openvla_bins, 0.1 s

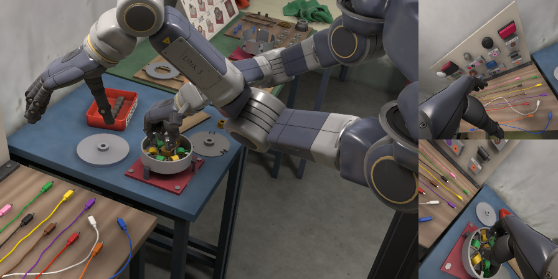R -114 9 1173, -4 74 67, -90 -32 30, 13, tips 15 27 124, 15 67 126, 6 44 72, -10 39 64, -22 40 58. L -227 -42 823, -9 81 58, 99 12 -1, 96, tips 15 12 123, 21 -106 124, 4 -106 125, -13 -107 122, -28 -104 102. Base. Camera 803, 9 -81 -58

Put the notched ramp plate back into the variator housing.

128 128 128 128 128 128 48 127 125 129 127 133 129 128 128 128 128 128 128 128 128 128 128 128 128 128 128 128 255 128 128 128 128 128 128 128 128 128 128 128 128 128 128 128 128 128 128
